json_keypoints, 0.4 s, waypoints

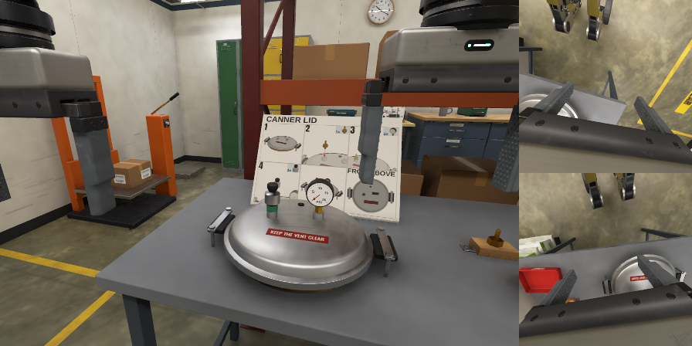R 390 -105 264, 0 0 -100, 0 100 0, 110. L 315 254 246, 0 0 -100, 0 100 0, 110. Base. Head 10 18. Camera 132 17 338, 94 17 -30, 18 -98 0
{"right": {"points": [390.2, -105.4, 383.8, 390.0, -170.4, 263.9, 390.1, -40.4, 263.8]}, "left": {"points": [314.6, 254.0, 366.0, 314.5, 318.8, 245.9, 314.5, 188.8, 246.1]}, "base": [0.0, 0.0, 0.000], "head": [0.180, 0.307]}

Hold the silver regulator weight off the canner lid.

{"right": {"points": [389.6, -105.5, 384.1, 389.5, -170.4, 264.0, 389.6, -40.4, 264.1]}, "left": {"points": [313.3, 254.0, 366.2, 313.2, 318.9, 246.2, 313.3, 188.9, 246.3]}, "base": [70.0, 6.0, 0.168]}
